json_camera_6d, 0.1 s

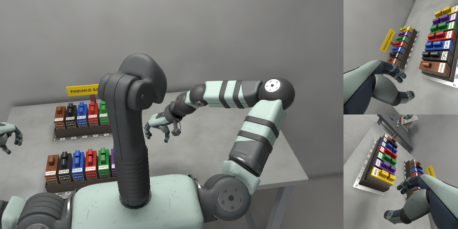R -50 81 1213, -1 75 66, -93 -24 27, 50, tips 13 8 104, 20 70 105, 5 71 105, -9 34 55. L -516 104 1122, 1 76 65, -36 60 -71, 30, tips 13 -18 105, 20 -60 105, 6 -60 105, -9 -34 56. Base. Camera 1873, 0 -77 -64
{"right": {"position": [-0.050, 0.081, 1.213], "rotation": [-0.362, 0.612, -0.703, -0.932, -0.245, 0.266], "gripper": 0.050, "thumb": [0.013, 0.008, 0.104], "index": [0.020, 0.070, 0.105], "middle": [0.005, 0.071, 0.105], "ring": [-0.009, 0.034, 0.055]}, "left": {"position": [-0.516, 0.104, 1.122], "rotation": [0.932, 0.227, -0.281, -0.361, 0.604, -0.711], "gripper": 0.030, "thumb": [0.013, -0.018, 0.105], "index": [0.020, -0.060, 0.105], "middle": [0.006, -0.060, 0.105], "ring": [-0.009, -0.034, 0.056]}, "base": [0.000, 0.000, 0.000]}

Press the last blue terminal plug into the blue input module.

{"right": {"position": [0.015, 0.068, 1.213], "rotation": [-0.472, 0.577, -0.667, -0.881, -0.307, 0.359], "gripper": 0.050, "thumb": [0.013, 0.007, 0.104], "index": [0.020, 0.070, 0.105], "middle": [0.005, 0.071, 0.105], "ring": [-0.009, 0.034, 0.055]}, "left": {"position": [-0.516, 0.104, 1.122], "rotation": [0.933, 0.228, -0.280, -0.361, 0.603, -0.711], "gripper": 0.030, "thumb": [0.013, -0.018, 0.104], "index": [0.020, -0.061, 0.105], "middle": [0.006, -0.060, 0.105], "ring": [-0.009, -0.034, 0.055]}, "base": [0.000, 0.000, 0.000]}
